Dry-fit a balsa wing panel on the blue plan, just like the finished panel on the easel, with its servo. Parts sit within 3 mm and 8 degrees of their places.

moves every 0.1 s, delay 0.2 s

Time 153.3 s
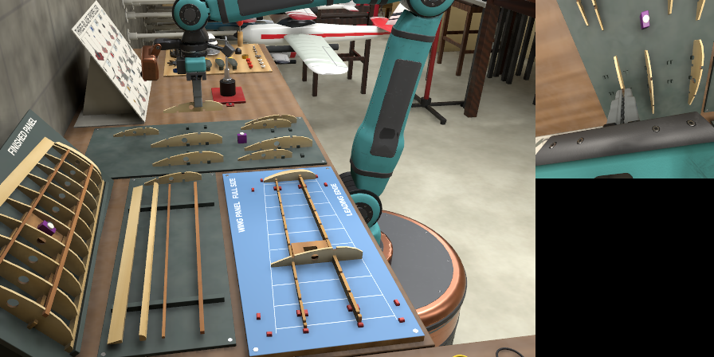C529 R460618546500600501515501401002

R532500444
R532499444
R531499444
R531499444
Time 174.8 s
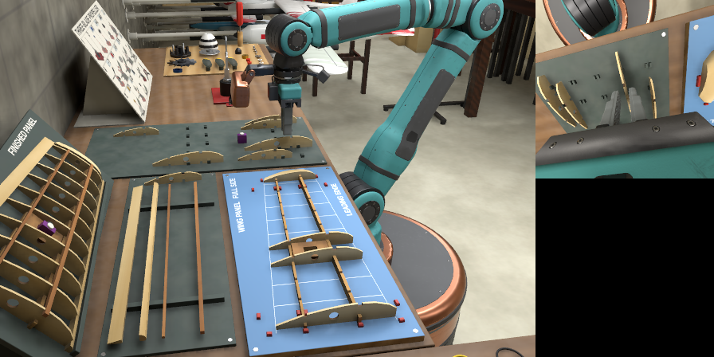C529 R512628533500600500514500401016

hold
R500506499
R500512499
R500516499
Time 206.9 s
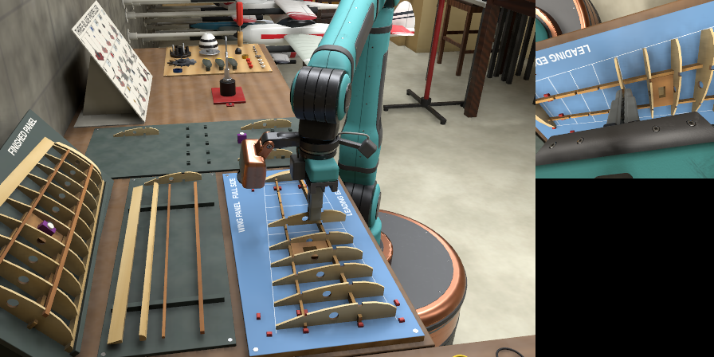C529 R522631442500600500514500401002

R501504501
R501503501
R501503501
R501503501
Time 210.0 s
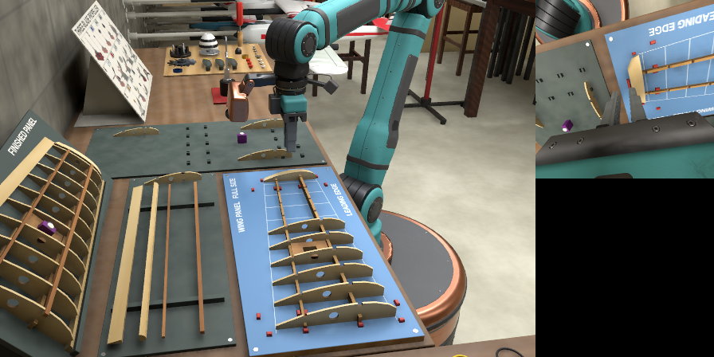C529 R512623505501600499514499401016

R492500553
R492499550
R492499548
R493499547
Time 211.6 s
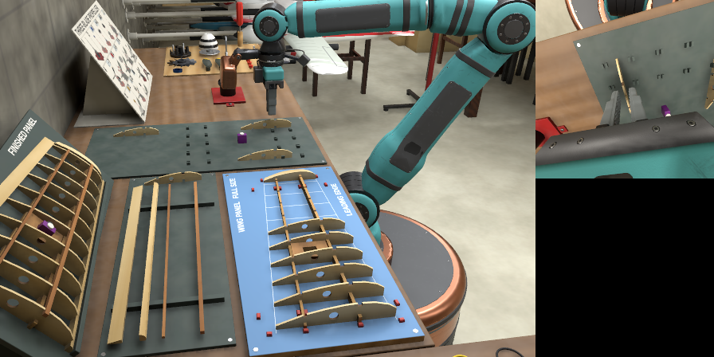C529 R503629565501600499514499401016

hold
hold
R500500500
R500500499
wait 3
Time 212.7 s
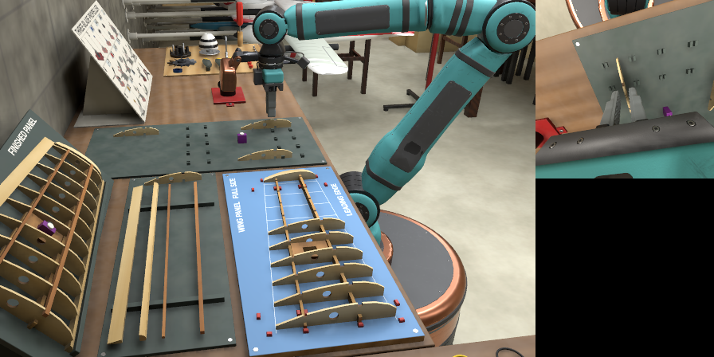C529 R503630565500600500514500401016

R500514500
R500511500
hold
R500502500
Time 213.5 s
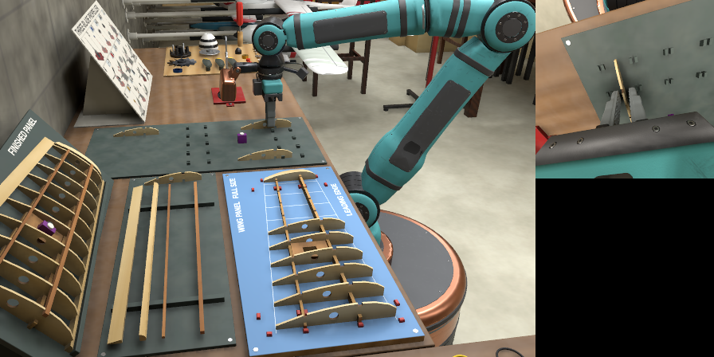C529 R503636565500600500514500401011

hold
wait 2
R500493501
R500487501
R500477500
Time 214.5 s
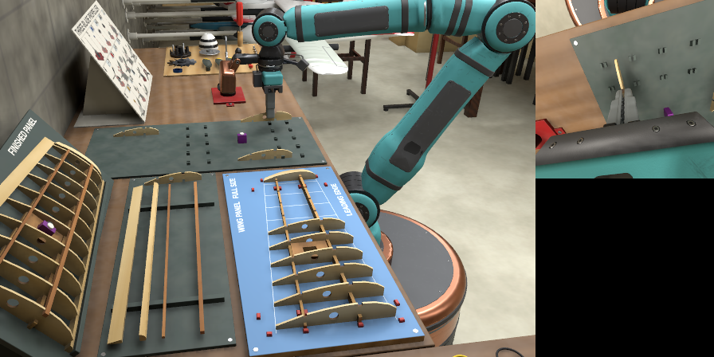C529 R503626564500600500514500401002

R506486462
R507495456
R507499455
R507500455
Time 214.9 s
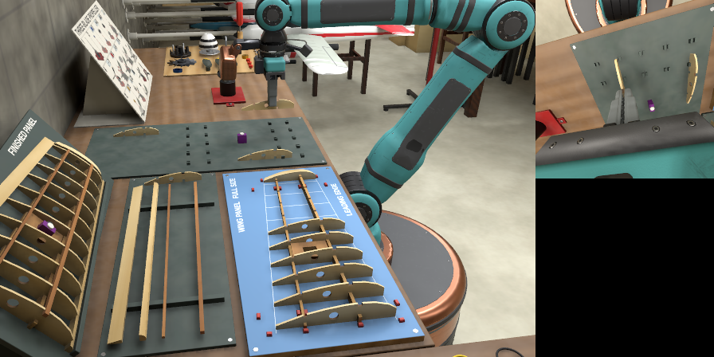C529 R504619554500600501514501401002

R507500455499500500500
R507500454
R508501453
R508501451
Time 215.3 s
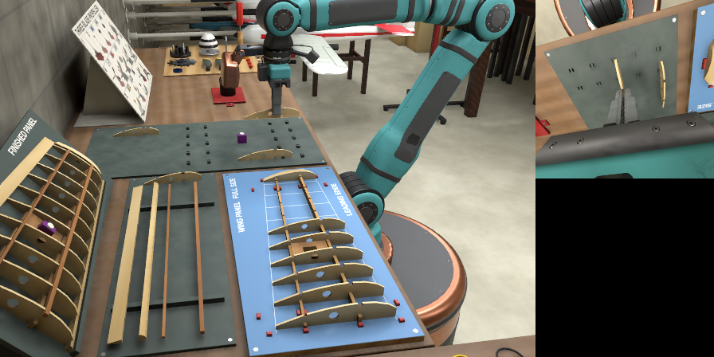C529 R507619537500600501514501401002

R508500450
R508500446
R508500443
R509501440
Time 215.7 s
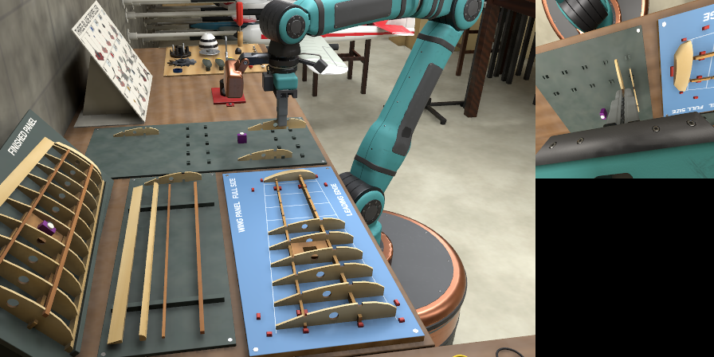C529 R510619520499600501514501401002

R510501438
R510500437
R510500437
R510500437
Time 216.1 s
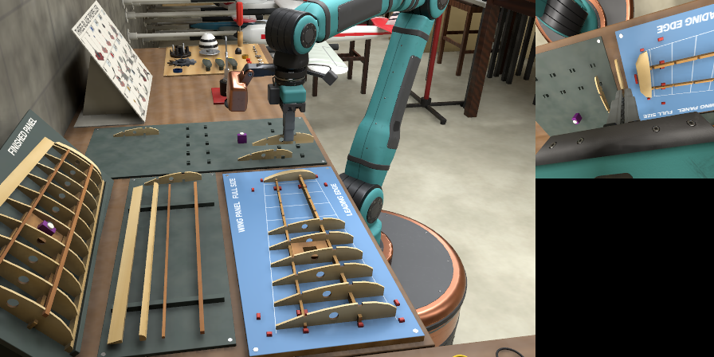C529 R513619498499600501514501401002

R510500438
R510500439
R510501441
R509505447
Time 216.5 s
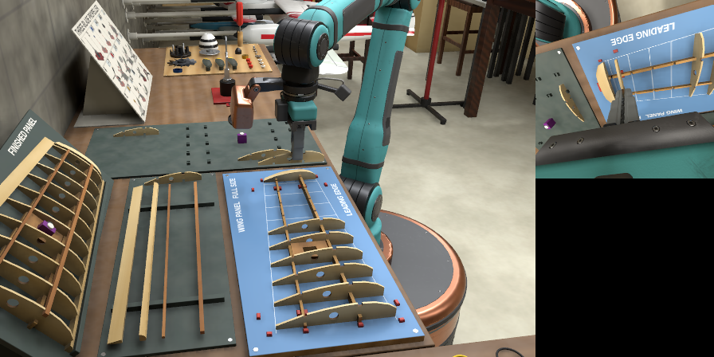C529 R517619475500600501514501401002

R508510455
R505519470
R503525483
R501524494
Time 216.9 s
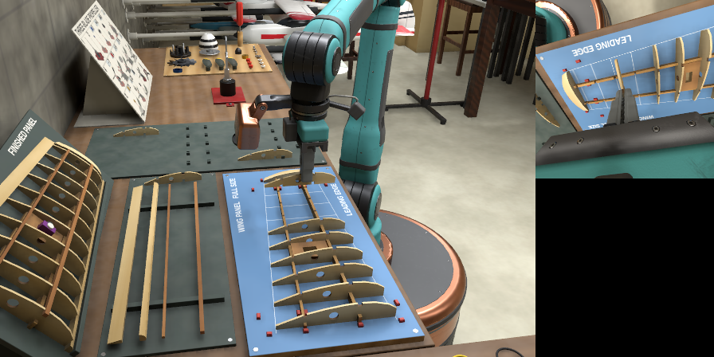C529 R520621456500600501515501401002

R501518498
R501509500
R501503501
hold
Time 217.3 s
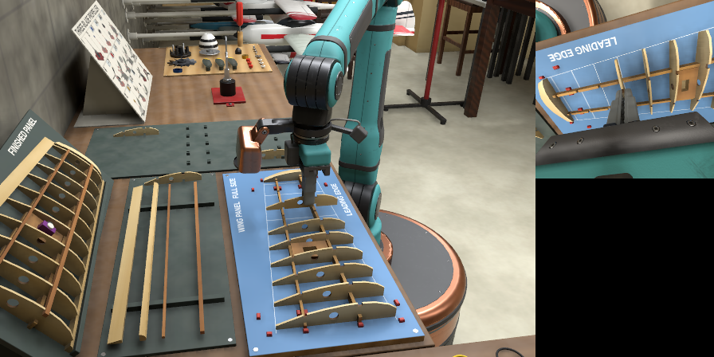C529 R520630453500600500514500401002

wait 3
R501498501
hold
hold
R501499501
hold
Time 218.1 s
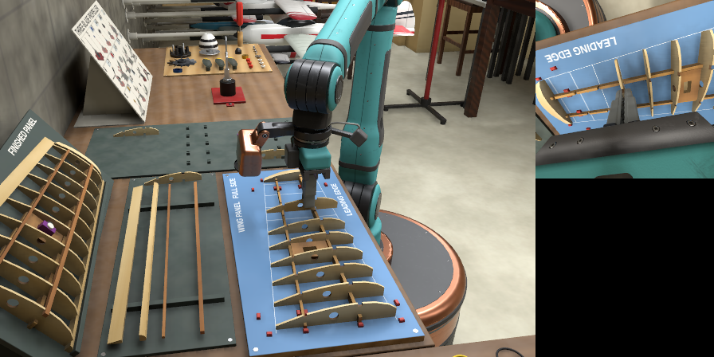C529 R520630453500600500514500401002

hold
R501503501
R501506501499501500500
R501508501
R501506501
R501505501
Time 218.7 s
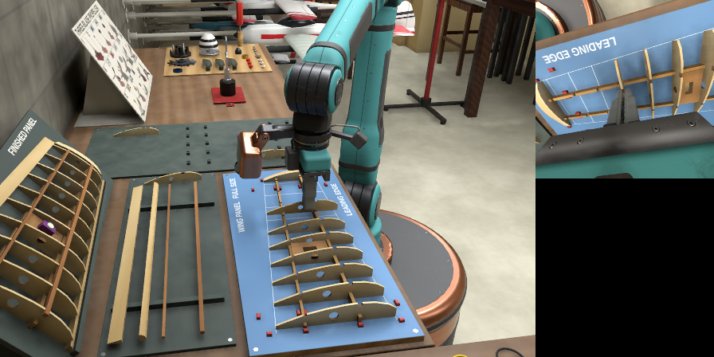C529 R520632453500600500514500401002

R500503501
R500503501
R501503501
hold
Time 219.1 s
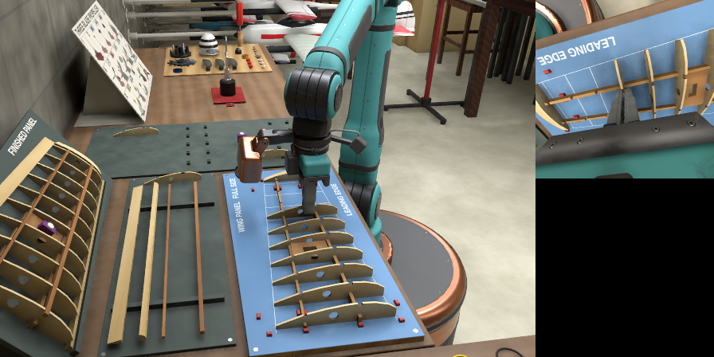C529 R520634453500600500514500401002

hold
hold
R500500501500500500510
hold
hold
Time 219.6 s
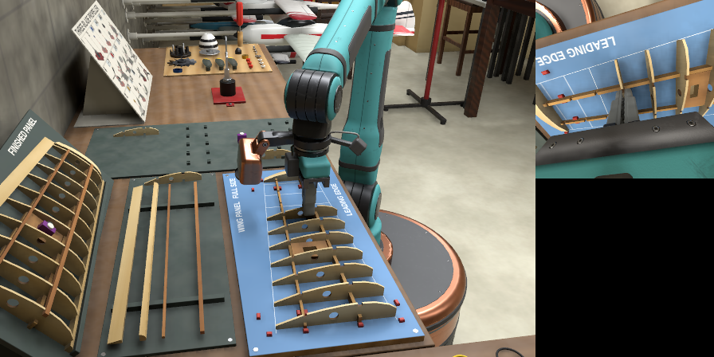C529 R520635453500600500514500401012

hold
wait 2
R501492500
R501484501
R499474507
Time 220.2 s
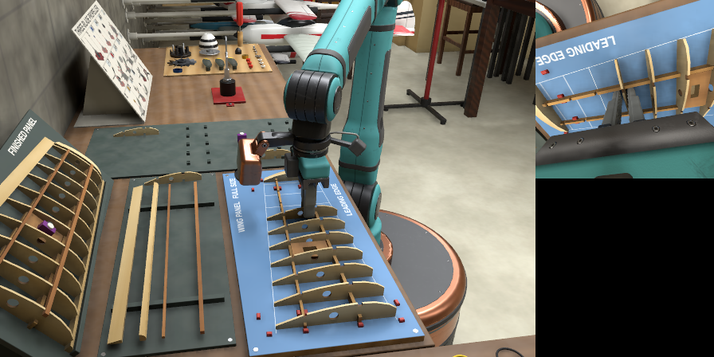C529 R520634453500600500514500401012

R497470516500500500504
R493476529
R490486541
R487495553
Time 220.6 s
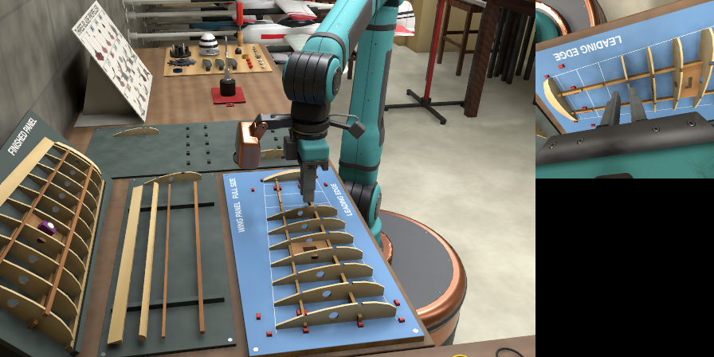C529 R519625458500600499514499401016

R485498560
R484499564
R483499565
R483499565
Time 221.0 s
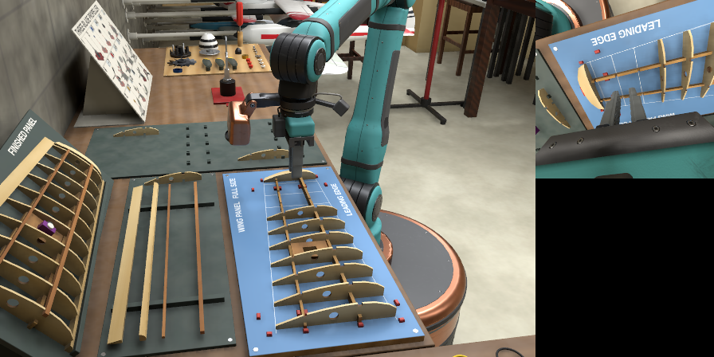C529 R513624478501600499514499401016

R483500564
R484500562
R485500559
R487503551
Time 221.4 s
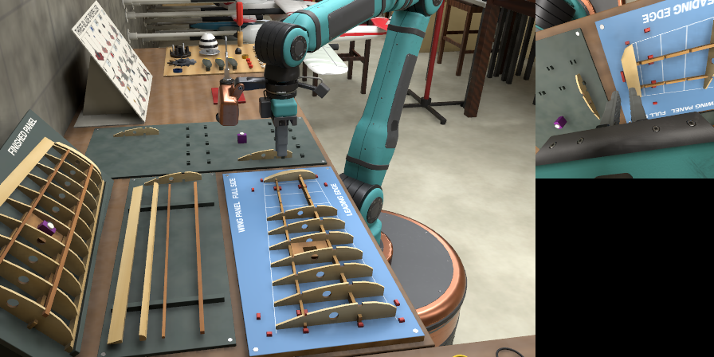C529 R507624502501600499513498401016

R489508540
R493511525
R496513513
R498509505
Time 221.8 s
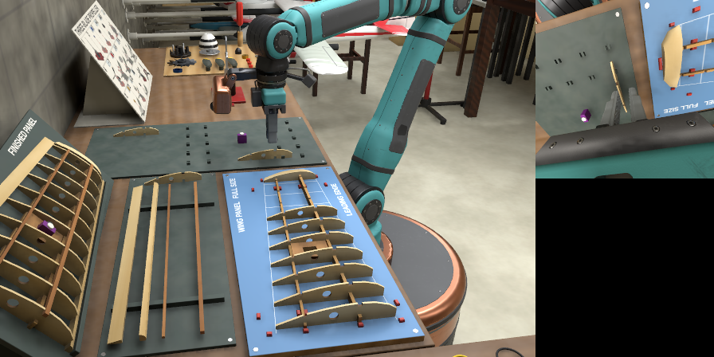C529 R503626518501600499513498401016

R500504502501499501500
hold
hold
hold
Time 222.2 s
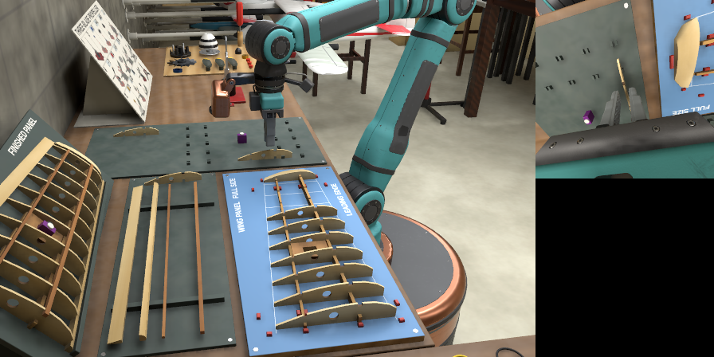C529 R502629519500600500514500401016

hold
hold
R500500499
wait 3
R500503500
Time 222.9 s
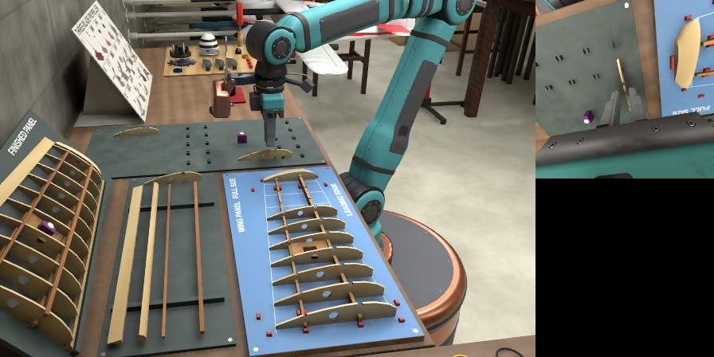C529 R502629519500600500514500401016

R500508499
R500513499
R500516499
R500514500
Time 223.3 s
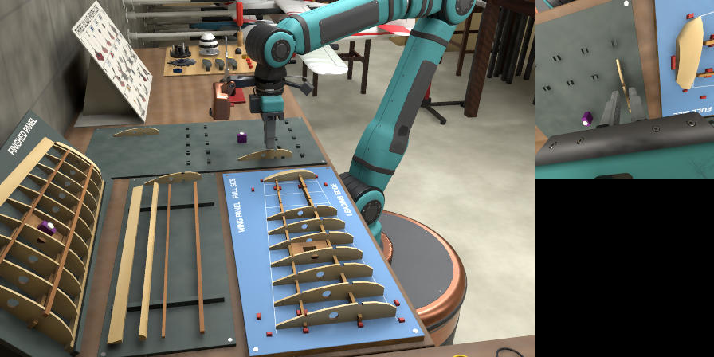C529 R502632519500600500514500401016

R500511500
hold
R501502500
hold
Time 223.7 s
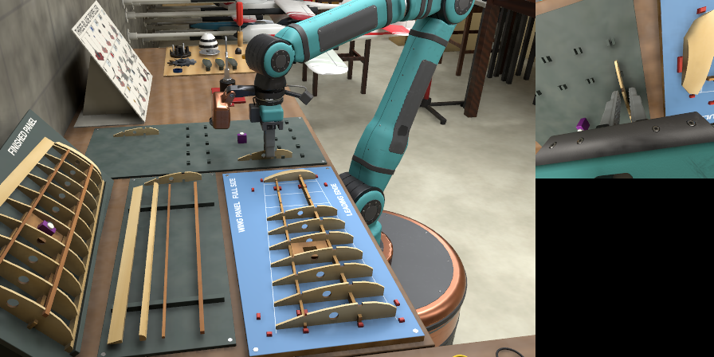C529 R502636519500600500514500401016

R501499500500500500484
R500499500
hold
hold
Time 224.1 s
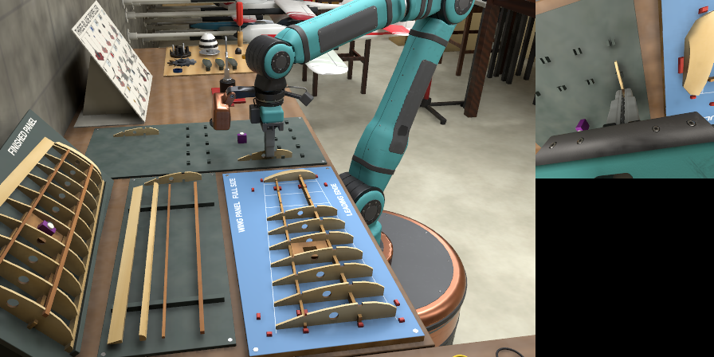C529 R502636519500600500514500401002

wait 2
R501494500
R501487500
R501478499
R501472498
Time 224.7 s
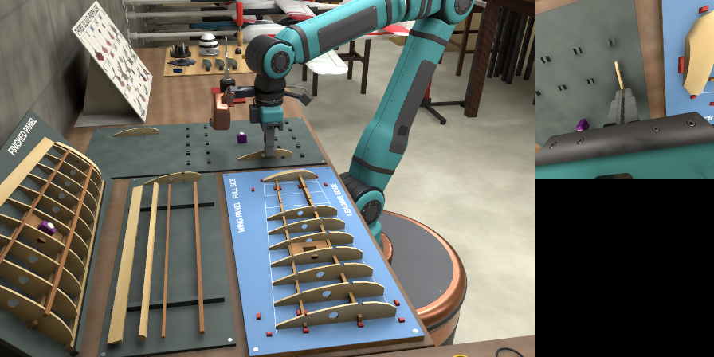C529 R502635519500600500514500401002

R503467492
R505468483
R509477471
R512489461
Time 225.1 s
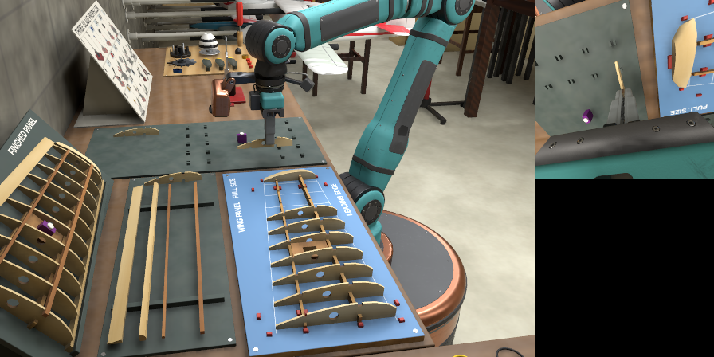C529 R503623516500600500514500401002

R515497451
R517499445
R518499442
R519500442
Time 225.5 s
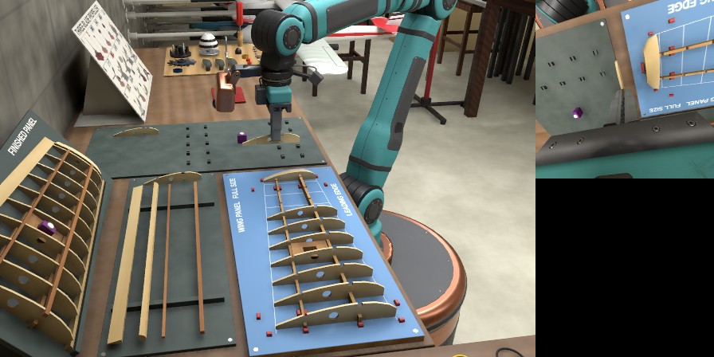C529 R507620502499600501514501401002

R519500442
R518501443
R517503448
R514507456
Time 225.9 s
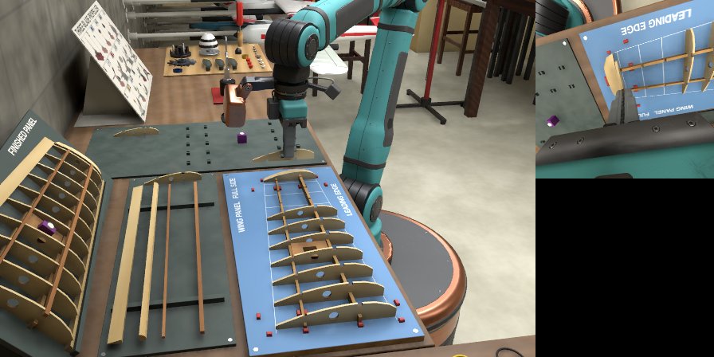C529 R513620481499600501514501401002

R511515469
R507522481
R504523492
R501517497
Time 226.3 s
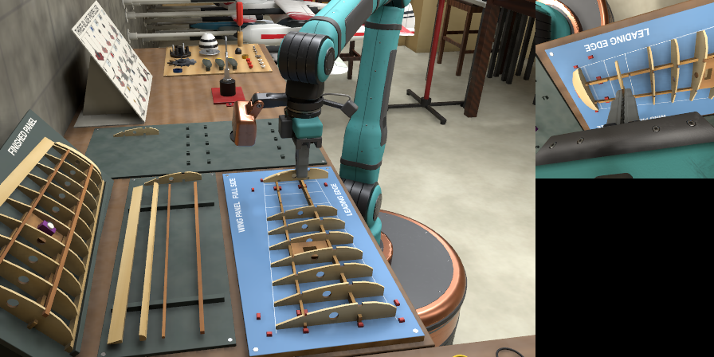C529 R518626465500600500514500401002

R501509500
hold
hold
hold
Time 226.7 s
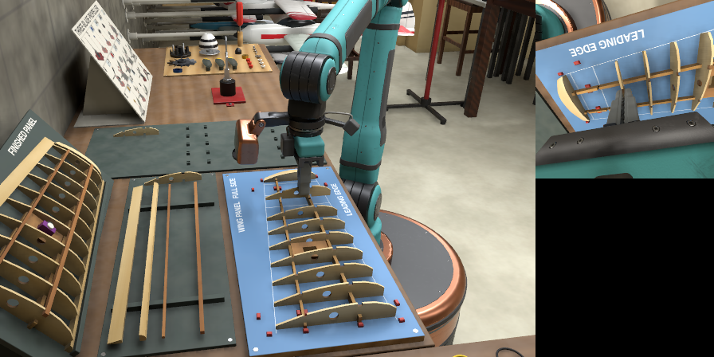C529 R518630464500600500514500401002

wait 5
R501502501
R501506501500501500500
R501508501
R500507501
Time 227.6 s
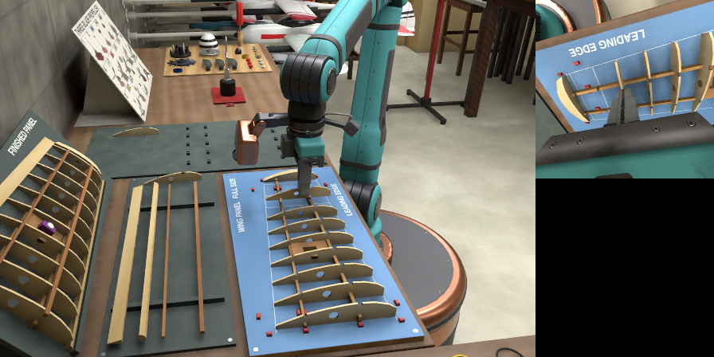C529 R519631464500600500514500401002

R500504501
R501503501
R501503500
R501504500
